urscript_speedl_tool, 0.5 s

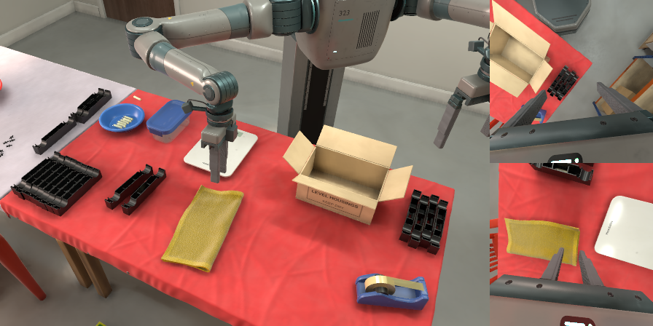R -70 805 796, -5 99 -14, 33 15 93, 39. L 532 631 752, 0 100 0, 95 0 32, 128. Camera 898, 0 69 72, 100 0 0

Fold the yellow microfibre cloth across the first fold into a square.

speedl(in_tool([0.006, 0.012, 0.059, 0.00, 0.00, 0.00]), a=5) # right
rq_move(178) # right
speedl(in_tool([0.000, 0.000, 0.000, 0.00, 0.00, 0.00]), a=5) # left
rq_move(0) # left
